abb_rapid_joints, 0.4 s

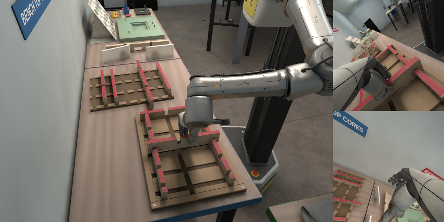R joints 91 56 -52 103 -107 96 -117, 597 -110 1356, 0 0 -100, 100 0 0, 104, tips 9 -10 133, 25 112 135, 7 113 135, -11 113 131. L joints -13 71 -3 100 106 -68 -84, 383 542 913, 4 2 -100, -18 98 1, 10, tips 17 -38 134, 25 -65 135, 6 -64 135, -11 -62 131. Torso joints 874. Base. Camera 427 1145 1526, 5 -78 -63, -100 -6 -1
T_ROB_R: MoveAbsJ [90.8,56.1,-52.3,103.2,-107.3,95.9,-117.0], vmax, fine, tool0;
T_ROB_R: g_MoveTo 103.7;
T_ROB_R: Set_thumb [8.8,-10.0,133.1];
T_ROB_R: Set_index [24.9,112.2,134.9];
T_ROB_R: Set_middle [6.5,112.7,135.3];
T_ROB_R: Set_ring [-11.4,113.1,131.3];
T_ROB_L: MoveAbsJ [-12.5,71.2,-3.1,99.8,105.6,-68.5,-84.2], vmax, fine, tool0;
T_ROB_L: g_MoveTo 9.9;
T_ROB_L: Set_thumb [16.6,-38.2,133.8];
T_ROB_L: Set_index [25.4,-64.8,135.0];
T_ROB_L: Set_middle [6.0,-63.9,135.0];
T_ROB_L: Set_ring [-10.8,-62.4,130.7];
Set_torso [874.3];
Set_base [0.0,0.0,0.0];

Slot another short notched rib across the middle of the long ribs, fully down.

T_ROB_R: MoveAbsJ [90.9,55.9,-52.4,103.0,-107.4,95.9,-117.0], vmax, fine, tool0;
T_ROB_L: MoveAbsJ [-11.5,70.1,-4.2,98.2,105.0,-68.7,-85.2], vmax, fine, tool0;
T_ROB_L: g_MoveTo 0.0;
T_ROB_L: Set_thumb [13.6,-57.5,126.1];
T_ROB_L: Set_index [23.8,-54.7,131.5];
T_ROB_L: Set_middle [6.4,-59.5,132.6];
T_ROB_L: Set_ring [-10.8,-58.9,129.3];
